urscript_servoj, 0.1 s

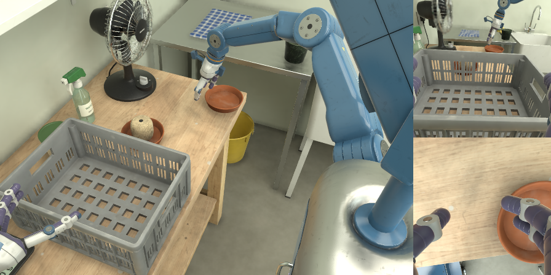R joints 140 47 72 -36 -48 80, 599 -561 110, 26 -3 -97, -12 -99 0, 60, tips 0 -43 146, 12 27 147, -12 41 147. L joints 113 13 49 75 -98 -27, 679 117 270, -3 -100 -8, -100 3 2, 126, tips 0 75 145, 12 -74 147, -12 -74 147. Torso joints 735. Camera 231 389 893, 24 -66 -71, -93 -37 3
servoj([2.4447, 0.8180, 1.2534, -0.6231, -0.8292, 1.4024]) # right
rq_move(134) # right
set_thumb([0.000, -0.043, 0.146]) # right
set_index([0.012, 0.027, 0.147]) # right
set_middle([-0.012, 0.041, 0.147]) # right
servoj([1.9796, 0.2283, 0.8561, 1.3098, -1.7124, -0.4751]) # left
rq_move(0) # left
set_thumb([0.000, 0.075, 0.145]) # left
set_index([0.012, -0.074, 0.147]) # left
set_middle([-0.012, -0.074, 0.147]) # left
set_torso([0.735])

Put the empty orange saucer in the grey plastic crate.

rq_move(152) # right
set_thumb([0.000, -0.038, 0.146]) # right
set_index([0.012, 0.022, 0.147]) # right
set_middle([-0.012, 0.036, 0.147]) # right
